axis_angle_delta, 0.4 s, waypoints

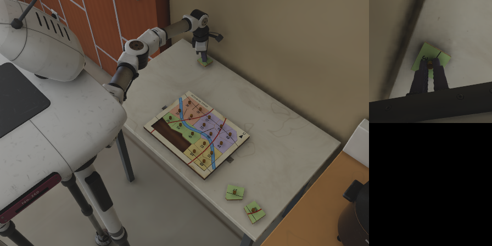R 924 186 32, 9 -11 -99, -79 -62 0, 11. Base. Camera -13 -636 1223, 41 42 -81, 71 -71 -1

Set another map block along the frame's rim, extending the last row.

position: -4.8 -3.2 3.3; rotation: 0.00 0.00 -1.00 22.0; gripper: 0.0
